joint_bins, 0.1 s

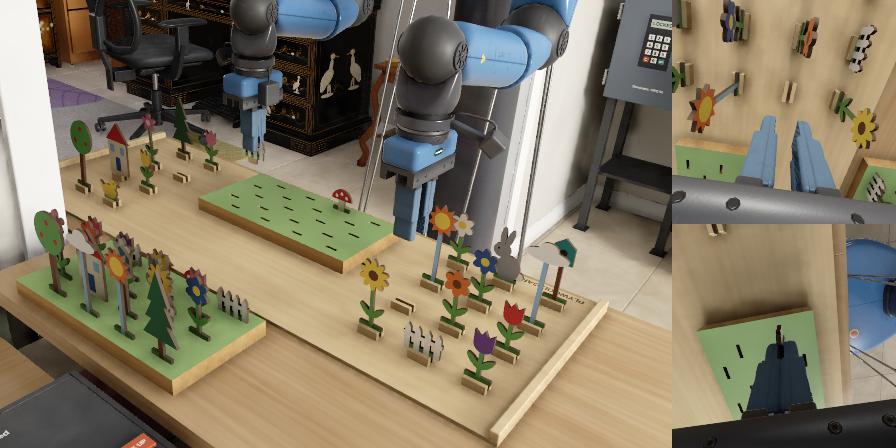R joints -8 -7 108 0 -101 -81, 387 -172 103, 0 -1 -100, -100 2 0, 3. L joints 2 13 89 0 -102 -93, 514 226 129, -1 -1 -100, 100 -2 -1, 18. Torso joints 845. Base. Camera 1197 602 516, -72 -52 -45, -61 79 5

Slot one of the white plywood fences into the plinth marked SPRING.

121 127 127 128 130 135 0 134 138 108 128 138 122 50 128 128 128 128
